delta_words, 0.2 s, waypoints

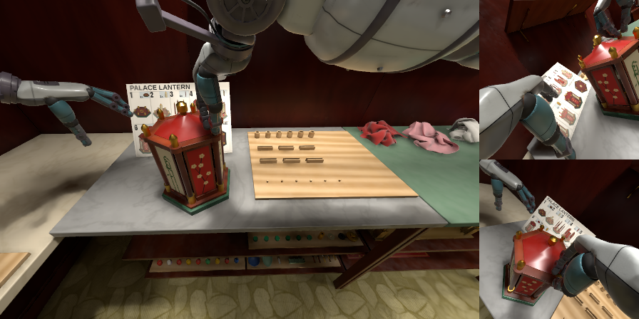R -62 169 346, -3 100 1, -37 -2 93, 7, tips 21 43 153, 35 67 155, 9 73 155. L -408 226 449, 24 94 26, -65 35 -68, 119, tips 22 14 152, 30 -130 154, 6 -130 154. Base. Head -1 39. Camera 433, 0 63 78, 100 0 0

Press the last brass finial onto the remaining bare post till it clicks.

R up 1 open 1t500499500i500501499m500501499 L away 1 tipaway 0 B500500500 E498500
